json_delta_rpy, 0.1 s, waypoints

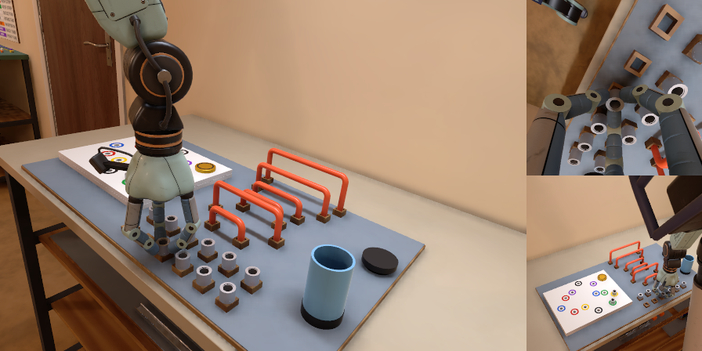R 314 -113 38, 1 0 -100, 100 1 1, 15, tips 0 -15 145, 14 7 145, -14 8 145. Base. Camera 51 -501 362, 72 57 -40, 65 -75 9

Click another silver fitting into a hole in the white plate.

{"arm": {"position": {"x": 0.0, "y": 0.0, "z": 4.3}, "rotation": {"roll": -0.3, "pitch": -0.1, "yaw": 0.2}, "grip": 0.01, "thumb": {"thumb_x": 0.0, "thumb_y": 5.7, "thumb_z": -2.3}, "index": {"index_x": -8.8, "index_y": -3.8, "index_z": -4.1}, "middle": {"middle_x": 8.0, "middle_y": -4.0, "middle_z": -4.0}}, "base": {"forward": -0.3, "left": -0.4, "turn_left": 0.0}}
